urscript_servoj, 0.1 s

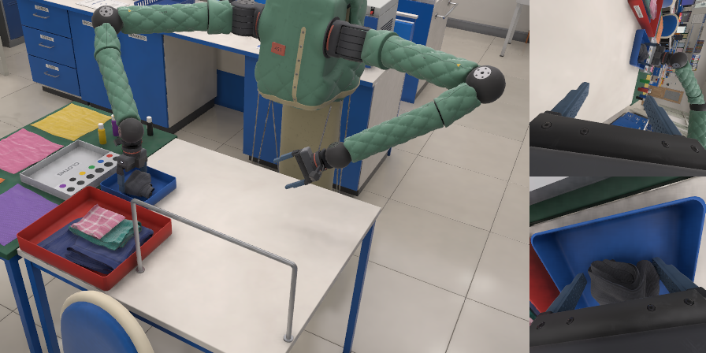R joints 95 51 -122 104 80 -58 -34, 751 -313 31, 9 0 -100, -100 0 -9, 109. L joints 110 70 -141 129 155 -11 171, 576 213 159, 25 -83 -50, -4 -53 85, 90. Torso joints 727. Base. Camera 2056 918 1242, -74 -39 -56, -49 87 4
servoj([1.6510, 0.8906, -2.1375, 1.8216, 1.3958, -1.0117, -0.5851]) # right
rq_move(3) # right
servoj([1.9149, 1.2247, -2.4617, 2.2598, 2.7002, -0.1915, 2.9862]) # left
rq_move(46) # left
set_torso([0.727])
set_base([0.000, 0.000, 0.0000])

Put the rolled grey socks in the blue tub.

servoj([1.6452, 0.8685, -2.1295, 1.7935, 1.4639, -1.0459, -0.6219]) # right
set_base([0.000, 0.000, 0.0001])
